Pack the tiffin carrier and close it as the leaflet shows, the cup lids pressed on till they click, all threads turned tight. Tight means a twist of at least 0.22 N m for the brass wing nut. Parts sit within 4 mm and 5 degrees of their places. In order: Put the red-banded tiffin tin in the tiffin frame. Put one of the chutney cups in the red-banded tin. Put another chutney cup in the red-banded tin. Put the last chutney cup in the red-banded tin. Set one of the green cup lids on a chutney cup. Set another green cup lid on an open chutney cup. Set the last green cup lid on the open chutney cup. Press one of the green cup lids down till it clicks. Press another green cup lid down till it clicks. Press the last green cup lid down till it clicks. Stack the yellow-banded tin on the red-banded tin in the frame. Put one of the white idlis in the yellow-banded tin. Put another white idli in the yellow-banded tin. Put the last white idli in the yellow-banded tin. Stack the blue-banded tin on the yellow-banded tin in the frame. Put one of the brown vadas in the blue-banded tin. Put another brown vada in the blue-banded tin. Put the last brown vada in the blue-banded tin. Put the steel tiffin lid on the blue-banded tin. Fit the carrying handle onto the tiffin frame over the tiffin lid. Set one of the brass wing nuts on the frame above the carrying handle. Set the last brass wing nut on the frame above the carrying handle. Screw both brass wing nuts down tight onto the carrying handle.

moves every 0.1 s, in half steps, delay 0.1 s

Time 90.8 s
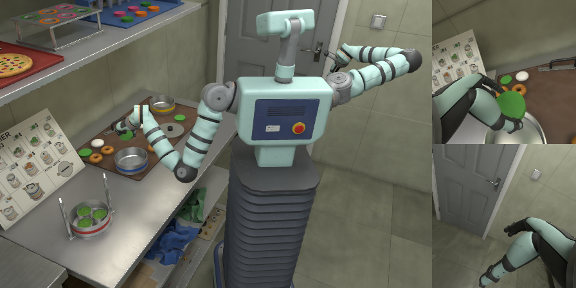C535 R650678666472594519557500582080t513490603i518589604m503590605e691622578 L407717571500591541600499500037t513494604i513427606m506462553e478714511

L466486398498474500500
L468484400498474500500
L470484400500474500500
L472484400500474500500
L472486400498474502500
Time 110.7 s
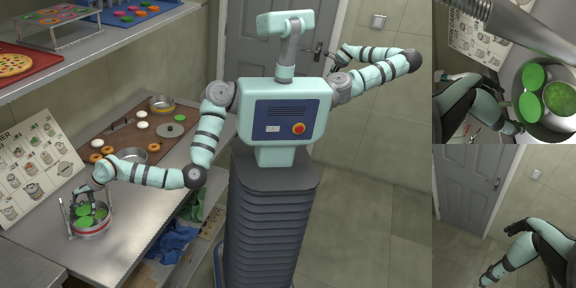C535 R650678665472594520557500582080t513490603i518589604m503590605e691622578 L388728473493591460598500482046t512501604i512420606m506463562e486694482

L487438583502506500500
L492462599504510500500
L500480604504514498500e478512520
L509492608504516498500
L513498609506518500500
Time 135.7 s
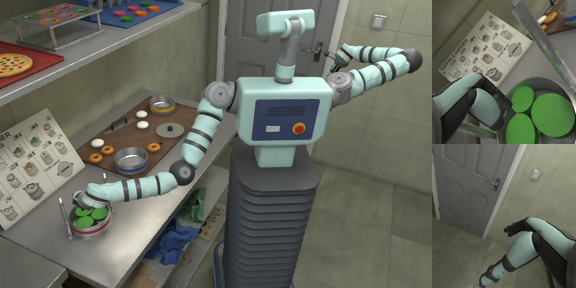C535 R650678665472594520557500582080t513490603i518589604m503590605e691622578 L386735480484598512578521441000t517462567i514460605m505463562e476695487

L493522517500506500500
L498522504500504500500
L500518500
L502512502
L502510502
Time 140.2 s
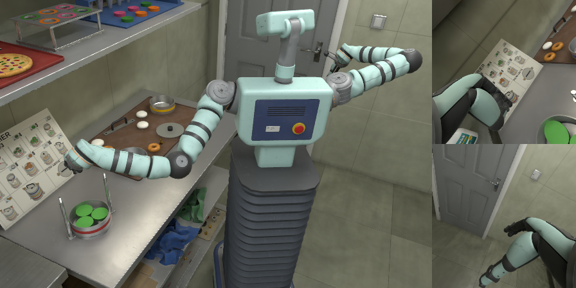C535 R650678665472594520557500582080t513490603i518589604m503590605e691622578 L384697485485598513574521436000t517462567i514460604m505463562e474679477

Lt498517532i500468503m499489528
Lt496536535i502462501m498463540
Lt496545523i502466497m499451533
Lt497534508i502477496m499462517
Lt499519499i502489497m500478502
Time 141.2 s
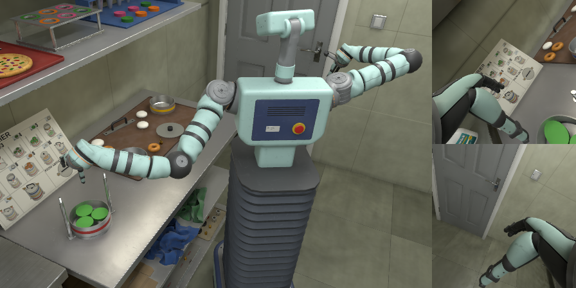C535 R650678665472594520557500582080t513490603i518589604m503590605e691622578 L384698485485598514574521436081t513510603i518413605m503411605e475679477

B524481502
B522483502
B513490501
hold
hold
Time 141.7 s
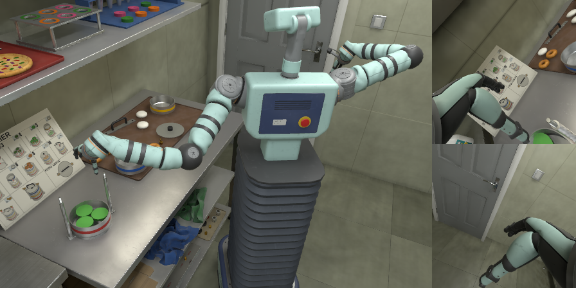C535 R658680679471594518556501583080t513490603i518589604m503590605e697622589 L393696497484598512574520436081t513511603i518413605m503411605e482679487

hold
hold
hold
hold
hold
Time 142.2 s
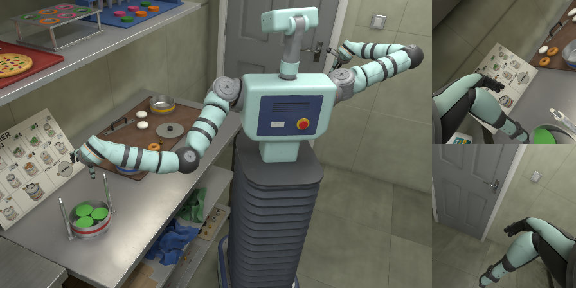C535 R655677675472594520556499583080t513490603i518589604m503590605e697622589 L390698493485598514575521437081t513511603i518413605m503411605e482679486

hold
hold
L494494502t500498500i500501500m500502500
L493486517500502500500t500493501i500507500m500508500e491508509
L498486546500504500500t500488501i500511500m500513500e489522517
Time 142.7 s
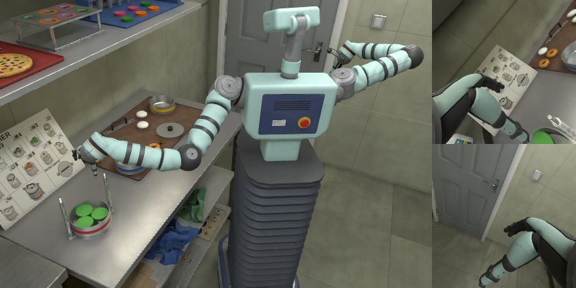C535 R656678676472594519556500583080t513490603i518589604m503590605e697622589 L391697495484598513575521437081t513510603i518413605m503411605e482679486

L502492576500506500500t500485501m500513500e495524516
L510502596500510500500t499486500i500510499m500512500e501526514
L516508605500512502500t499487500i500512500m500512500e505530516
L521512607502512502500t500488500i500513500m500512500e503532518
L521512607502514502500t500497500i500505500m500505500e500530520
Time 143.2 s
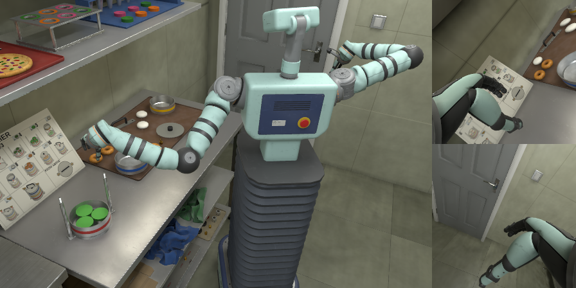C535 R656678677472594519556500583080t513490603i518589604m503590605e697622589 L393697515485598514570521431051t513492604i518429605m503428605e481685491

L521514607502516502500t500495500i500502500m500501500e496530524
L523512607504518502500t500499500i500502500m500502500e492528527
L523514607504518502500t500497500i500504500m500505500e488528531
L523514607502518502500t500496500i500504500e486522525
L523514607502518504500t500497500i500501500m500501500e484516525
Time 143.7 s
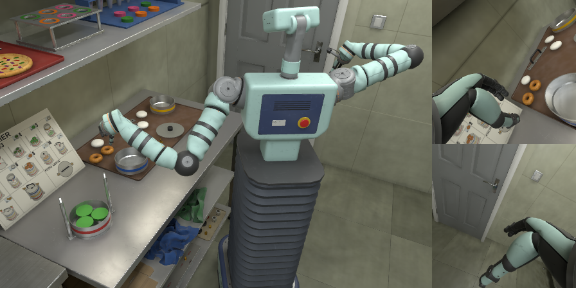C535 R656678676472594519556500583080t513490603i518589604m503590605e697622589 L398701545485597518559523422037t513486605i518437605m503436605e479694498

L523516607502518504500t500493499i500504500m500501500e481520534
L522514605502518502500t500500499i500501500e477524542
L522514605502518502500t500496500i500503500m500502500e474524546
L523514607502518502500t500502500i500499500m500501500e474522548
L522514605502518502500t500501501e474520552
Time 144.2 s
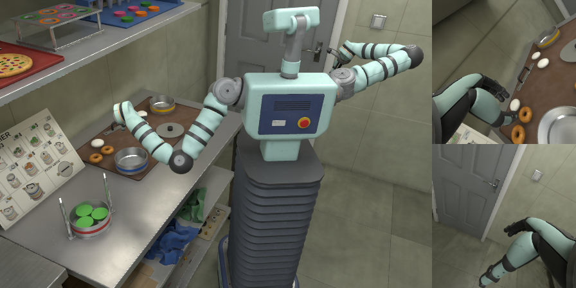C535 R656678676472594519556500583080t513490603i518589604m503590605e697622589 L405706575486597522544526414029t513481604i518441605m503439605e473699508

L524514604500516500500e472518556
L524514604500514500500e473516560
L524514604500512500500e475516564
L524514602500512498500e477514568
L526514602500512498500e480512572
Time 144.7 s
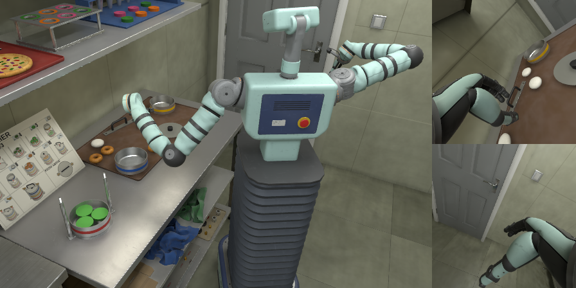C535 R656678677472594519556500583080t513490603i518589604m503590605e697622589 L411711605489597523531526408030t513482605i518440605m503439605e466704524

L528514604500510498500e482510574
L528514604500510498500e484508578
L528514602498510498500e490506581
L528514602500508498500e495504583
L530514600500508498500e499502582
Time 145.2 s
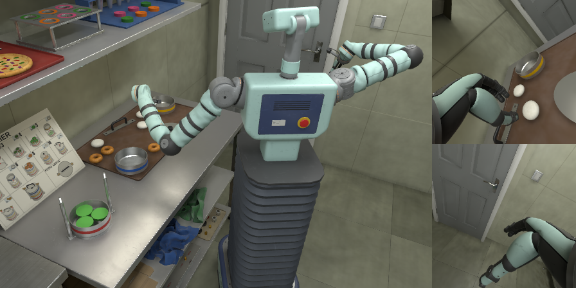C535 R656678677472594519556500583080t513490603i518589604m503590605e697622589 L419716635493597522521523405030t513482605i518440605m503439605e460707546

L530516600500508498500e505500586
L530516602500508498500e509496588
L530518600500508500500e513494585
L532522596502508500500e517492583
L527526586502508500500e520490573
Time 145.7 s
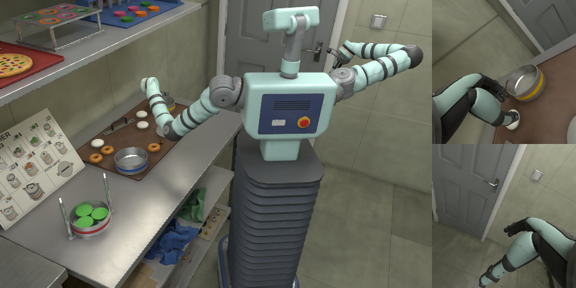C535 R656678677472594519556500583080t513490603i518589604m503590605e697622589 L427722664497598522514522403030t513482605i518440605m503439605e462706570

L522530570502506500500
L516528545502504500500
L508520523
L505508510
L502502500500500500500
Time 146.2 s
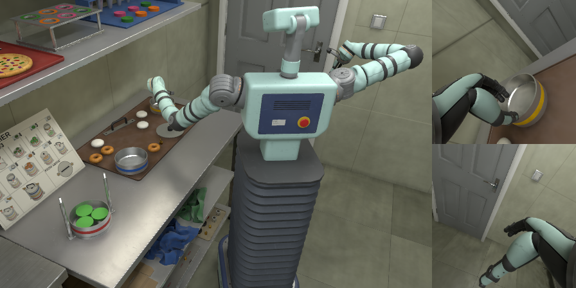C535 R656678677472594519556500583080t513490603i518589604m503590605e697622589 L432729681498597523509523403030t513482605i518440605m503439605e466703584

hold
hold
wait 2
L500496496
L500496494
hold
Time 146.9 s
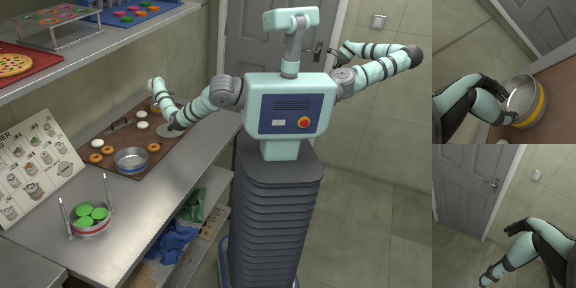C535 R656678677472594519556500583080t513490603i518589604m503590605e697622589 L432730681498597523509523403030t513482605i518440605m503439605e466703585

hold
hold
L502508498
L502522500
L502538500
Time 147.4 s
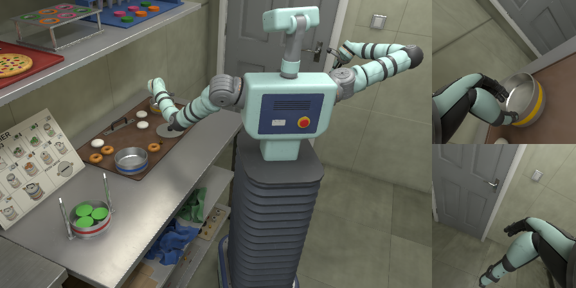C535 R656678677472594519556500583080t513490603i518589604m503590605e697622589 L433731681498597522509523403030t513482605i518440605m503439605e466704584

L502548500
L500546500
L500538498
L500526498
L500514498
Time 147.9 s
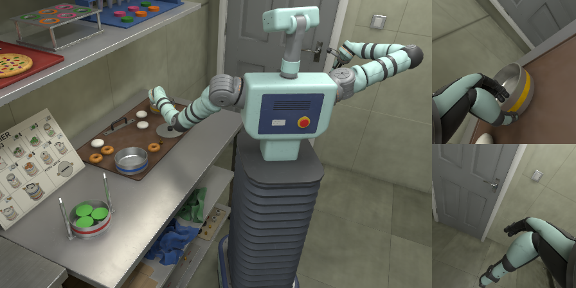C535 R656678677472594519556500583080t513490603i518589604m503590605e697622589 L433744681498597522509523403030t513482605i518440605m503439605e468705585

hold
hold
Lt500496500i500502500m500503500
Lt500494500i500505500m500505500
Lt500494500
Lt500494500i500505500m500505500
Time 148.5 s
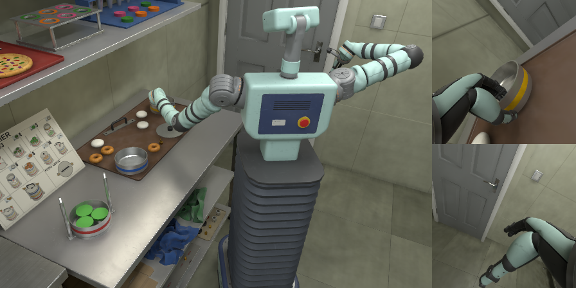C535 R656678677472594519556500583080t513490603i518589604m503590605e697622589 L433745681498597523509523403023t513478605i518442605m504443605e469705585

Lt500495500i500505500m500505500
Lt500495500i500505500m500505500
Lt500495500i500505500m500505500
Lt500495500i500505500m500505500
Lt500495500i500505500m500505500
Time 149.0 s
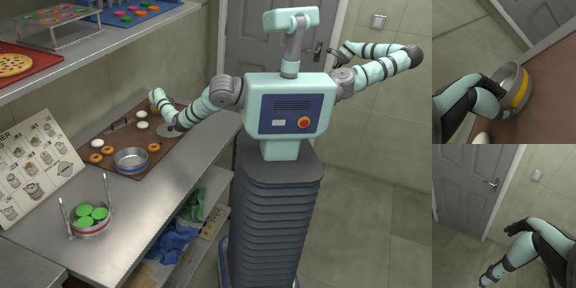C535 R656678677472594519556500583080t513490603i518589604m503590605e697622589 L433745681498597523509523403009t513471605i518449605m504450605e469705585

Lt500494500i500505500m500505500
Lt500494500i500505500m500505500
Lt500496500i500506500m500501500
Lt502484493i499510496m500505497
Lt504469482i498519489m501510493
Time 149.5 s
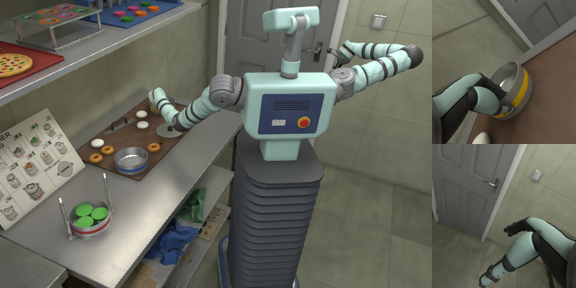C535 R656678677472594519556500583080t513490603i518589604m503590605e697622589 L433745681498597523509523403001t513467606i518454606m503454606e469705585

Lt506460471i498526482m501515491
Lt506462473m501514492
Li497527483m500515491
L502496498m501516491
hold
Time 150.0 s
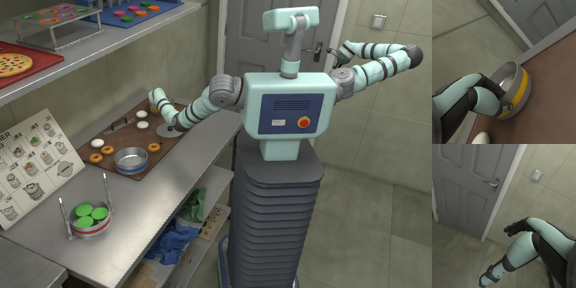C535 R656678677472594519556500583080t513490603i518589604m503590605e697622589 L433745681498597522509523403000t513463604i518455605m503454605e469705585

L500494498
L500486498
L500472498
L500448498
L500426494
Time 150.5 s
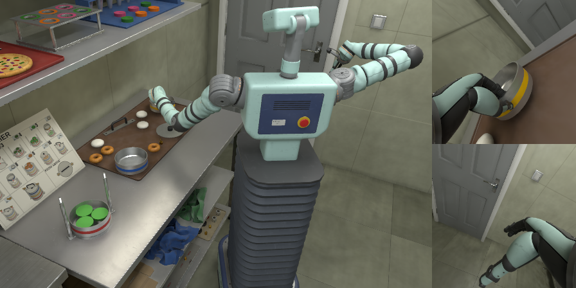C535 R656678677472594519556500583080t513490603i518589604m503590605e697622589 L433741681498597522509522403000t514463604i518454605m504454605e468705585

L494414478500492500500t505464475e489498485
L489412459502482500500e490506473
L483426435502474500500e492514454
L475444416502468500500
L472456406502464500500
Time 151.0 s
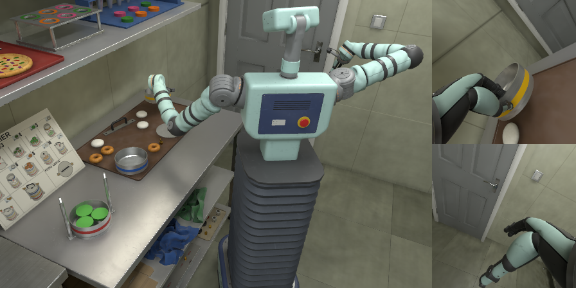C535 R656678677472594519556500583080t513490603i518589604m503590605e697622589 L429720670494597522524523406000t514463604i518454605m504453606e465706578

L472464402502460500500
L472470402500458500500
L472472400500456500500e520522454
L472474400502454500500
L470474400500454502500t505465476m501517490
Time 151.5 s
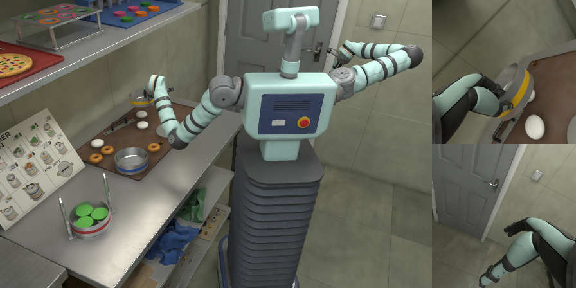C535 R656678677472594519556500583080t513490603i518589604m503590605e697622589 L421712643486597520558524422000t514463604i518454605m504453606e467712561

L470476398500452502500
L470476398500450502500
L470476398500448502500
L470476400500446502500
L470476400500446502500
